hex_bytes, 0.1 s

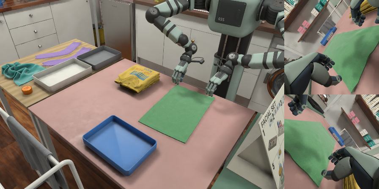R 214 678 1051, -13 98 -18, -57 -22 -79, 35, tips 12 16 104, 18 63 105, 3 64 105, -10 64 102. L 364 671 937, -14 98 -11, 74 17 65, 35, tips 12 -16 104, 18 -63 105, 3 -63 105, -10 -64 103. Base. Camera 1534, 0 59 81, 100 0 0

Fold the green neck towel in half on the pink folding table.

7FD81F7BE8347F57F78F08008008008008008008008008008008008008008008008008008008F7800800800800800800800800800800800800800800800
